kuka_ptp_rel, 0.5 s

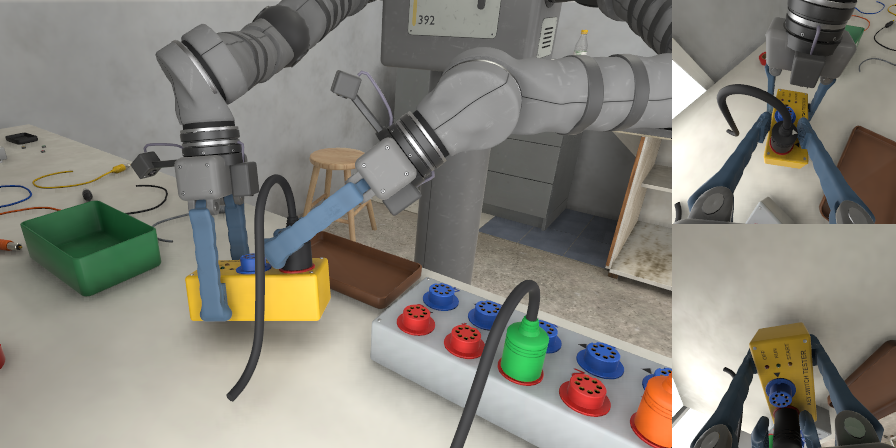R joints 69 -5 -53 33 80 -92 -59, 725 18 50, 16 21 -96, -88 -42 -24, 69. L joints 64 39 -73 88 88 -44 164, 691 77 120, 49 -61 -62, -86 -43 -26, 40. Camera 1043 392 364, -74 -52 -43, -58 82 0

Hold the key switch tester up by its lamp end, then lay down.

R: PTP_REL {A1 -1.26, A2 3.60, A3 4.35, A4 8.43, A5 7.19, A6 -7.29, A7 5.85}
R: GRIP(59.0)
L: PTP_REL {A1 -6.17, A2 2.01, A3 8.62, A4 -0.50, A5 18.31, A6 4.19, A7 -22.36}
L: GRIP(47.9)
